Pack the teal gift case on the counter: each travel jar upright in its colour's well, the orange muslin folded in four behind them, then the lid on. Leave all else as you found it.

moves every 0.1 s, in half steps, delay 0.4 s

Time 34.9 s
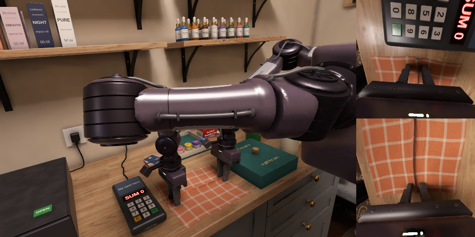C519 R533618415488599493451500587020e600509444 L487618389500600500450500587030e476519323

L502504499500500500494
L502504499500500500494
hold
L502502496
hold
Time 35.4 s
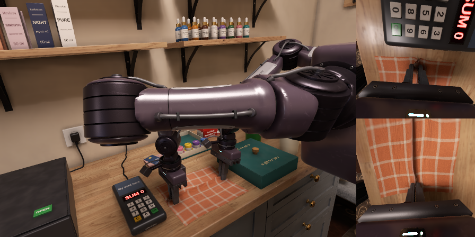C519 R533618415488599493451500587002e600509444 L487618389500600500451500587012e476519323

hold
R504490499502498499500 L501488494
R504476499 L499472496
R504464499e504472495 L500462497
R506464498e504474495 L503464498
R504476499e500488497 L504476499
hold
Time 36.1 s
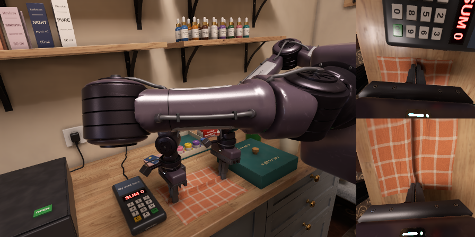C519 R533617415488599493450500587002e600509444 L487617389500600500451500587003e476519322

hold
hold
hold
hold
R499484508 L499484508
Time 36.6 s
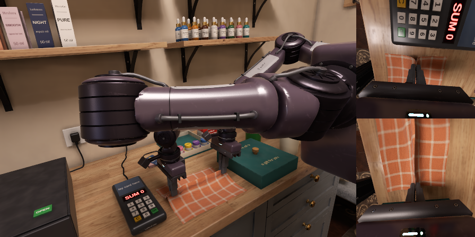C519 R533611415488599493450500587002e602504444 L487611388500600500450500587003e476517320

R491468522 L491468522
R484452535 L484452535
R477442543500502500500 L478442544
R474438548 L474440552e501468547
R473444553 L474444555e505456556
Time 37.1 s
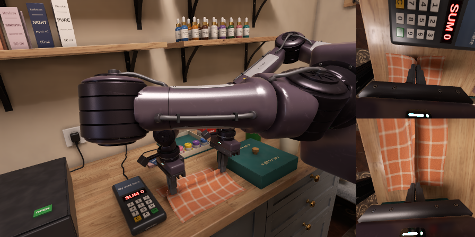C519 R532609416488599493450500587002e602503444 L486609390500600500451500587003e476517321

R469452559 L469450559e508458564
R467458563 L466458561e510468566
R466462564 L466464564e512474569
R466464561 L467464563e519466571
R472470549 L473470551e520468560
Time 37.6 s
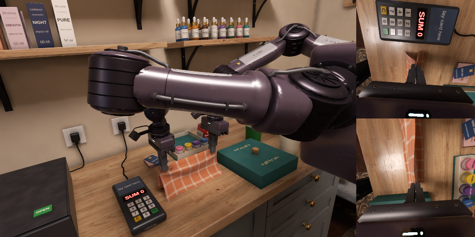C519 R525594430488599493451500587002e604497443 L479594404500600500451500587003e477509331

R484480535 L483478533e514484542
R502500506 L500500503e502502513
R516522478 L513520478e493514490
R525538461 L523536460
R528542454 L529542455
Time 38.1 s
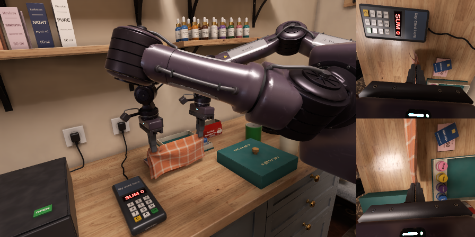C519 R515585446488599493451500587002e599495437 L470585420501600500450501587003e481500347

R529546455 L530546454
R529546455 L530546454
R529546455e503518510 L529546455
R530546454e500518507 L528546454
R529546453e498522507 L528544454
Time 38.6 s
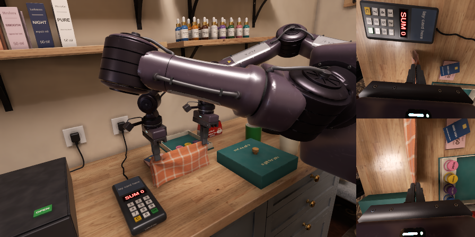C519 R519593438488599494451500587002e600497440 L474593412500600500450500587003e479503342

R529546453e498522507 L529544453
R529544455 L529546453
R529544458 L529544455
R525538463 L525538463e498528481
R520530470500500500523 L520530470498500501523e498530484
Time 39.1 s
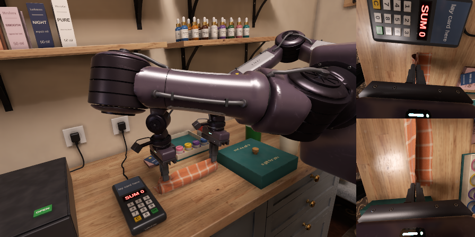C519 R527606426488599494451500587002e602502443 L481606400500600500450500587003e476510332

R513516480 L513516480
R507504490 L507504490500500500500
R505500496
R506500495 L504498495
R512498483 L512496483
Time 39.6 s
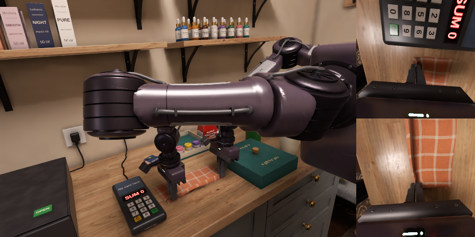C519 R533617416488599494451500587002e601508444 L487617390500600499451500587003e476517324

R520496470 L521496469
R524496462 L525496463
R523494465 L522494466
R514476479e503484498 L513480478
R509456498e514468502 L506462495500502500540
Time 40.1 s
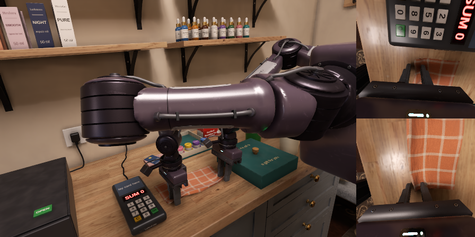C519 R534617413488599493451500587025e601509444 L488617387500600500451500587026e476518322

R526442521e537460515 L505454506501510504540
R549436538e559458528 L508456514500520507540
R567444552e577460535 L512470519502528509540
R576454557e588464533 L513488523503532510540
R580460562e595470529 L511498522504532512540
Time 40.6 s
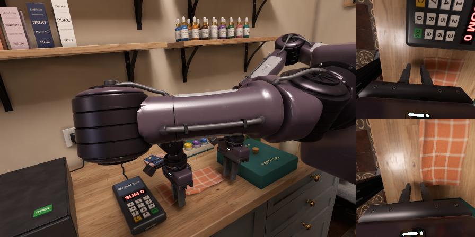C519 R538610408488599494451500587025e602505444 L492612381499600500452500588026e478520313

R577460562e597472522 L510498520504532512528
R577460562e596476515 L510496520503532510500
R580458562e602478508 L511498522501532512500
R580458562e600482499 L511498524502532513500
R580460562e600488492 L511498524504534512500
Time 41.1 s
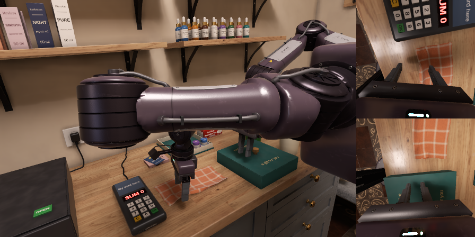C519 R557596423488599493451500587025e625494453 L494607387490599504478494597078e477517318

R580460562e596494487 L511496522503534510500
R577460562e593498484 L510496520503532510500
R577460562e584500479 L511498522503532510500
R577460562e576502475 L511498522503532510500
R578460563e571506474 L511496522504532512500
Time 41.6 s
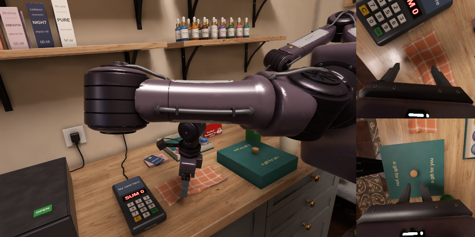C519 R579585441488599493451500587025e654489454 L496607394482598511511491599085e476515324

R580460562e562510473 L511498522504532512500
R577460562e552510476 L511498522503532510500
R573460560e541508479 L511496524503532510500
R558468546e526504485 L511496524504532512500
R541478531e513500490 L511498522504534512500
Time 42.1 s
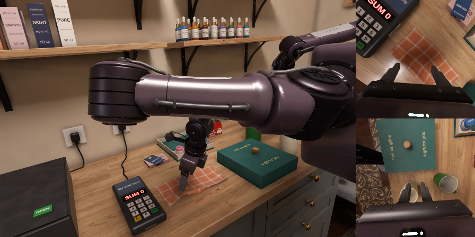C519 R600574458488599493450500587025e679489447 L499606400477595520542491590085e476513329

R522488516 L510498520503534510500e498512501
L509496521503532510500e498512501
R499498498 L510496523504530509500
R499498498500500500500 L511496522504530509500
L509498516503524508500
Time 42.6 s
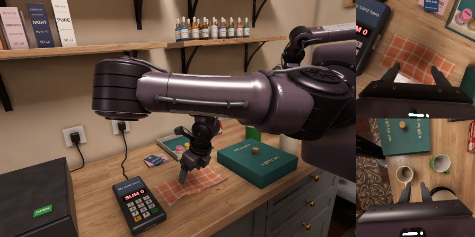C519 R616566471488599493451500587025e690492441 L502606407475592531569495572085e476513332

L507498510502516506500
L505498504501508504500
hold
hold
hold
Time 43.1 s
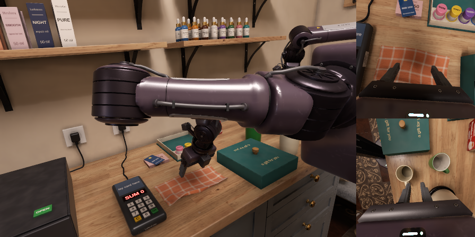C519 R616566471488599493451500587025e690492441 L504605413476589540586500552085e476515332

hold
hold
R499500498 L498500497
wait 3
L496512498502502499500
L493526498502506499500
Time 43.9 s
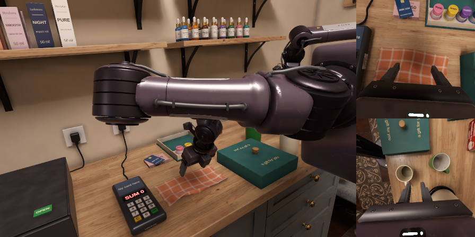C519 R616566471488599493451500587025e690492441 L505605413476588540587501550085e476515332

L492536496500506500500
L492540496500504500500e498530491
L496536498502502499500
L500528497
L500520497
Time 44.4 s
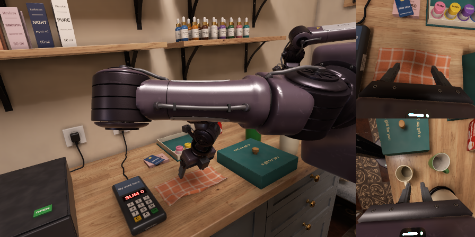C519 R616566472488599493451500587025e690492441 L504608413477588541588500548085e475517330

L502514499
L503508498
hold
hold
L502508496498502497490
